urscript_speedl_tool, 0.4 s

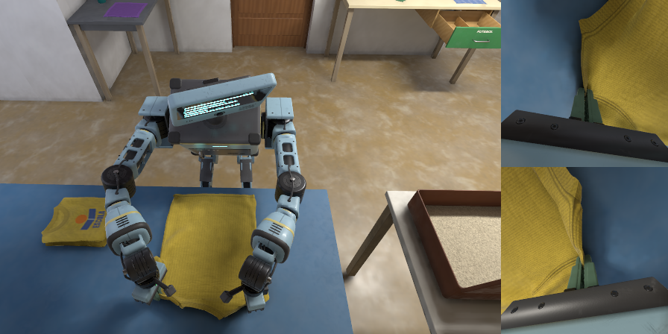R -295 981 302, 0 100 -8, -28 -8 -96, 3. L 1 983 281, -7 99 -8, -23 6 97, 3. Base. Camera 1000, 0 76 65, 100 0 0

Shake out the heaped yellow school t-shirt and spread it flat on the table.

speedl(in_tool([0.003, 0.017, -0.023, 0.00, 0.00, 0.00]), a=5) # right
rq_move(140) # right
speedl(in_tool([0.004, -0.009, -0.019, 0.00, 0.00, 0.00]), a=5) # left
rq_move(140) # left
set_base([0.000, 0.000, 0.000])
